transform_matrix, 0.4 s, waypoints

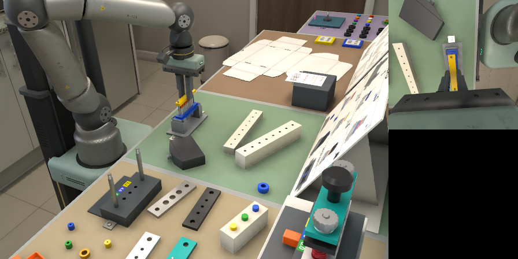R 310 112 107, 0 0 -100, -100 1 0, 15. Camera 824 -751 623, -42 73 -54, 88 46 -6
matrix: -0.008 -1.000 -0.001 0.310 -1.000 0.008 0.001 0.112 -0.001 0.001 -1.000 0.107; gripper: 0.015

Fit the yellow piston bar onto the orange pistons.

matrix: -0.007 -1.000 0.000 0.310 -1.000 0.007 0.001 0.112 -0.001 0.000 -1.000 0.107; gripper: 0.028
